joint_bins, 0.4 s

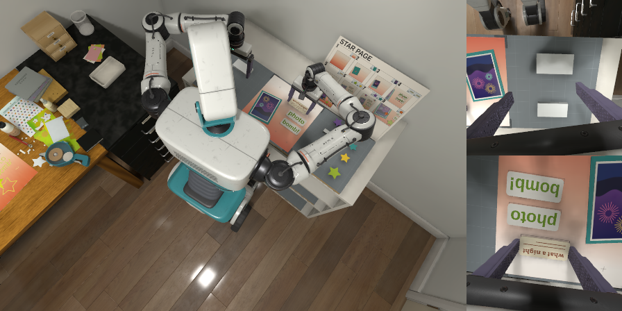R joints 100 30 -115 87 -80 71 -119, 509 -163 34, 0 0 -100, 13 99 0, 99. L joints 96 40 -86 104 96 -96 67, 444 168 151, 0 0 -100, -4 100 0, 128. Torso joints 324. Base. Camera -201 -217 1152, 27 16 -95, 53 -85 1

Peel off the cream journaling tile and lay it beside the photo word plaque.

127 128 128 128 128 127 128 217 128 128 128 128 128 128 128 255 128 128 128 128
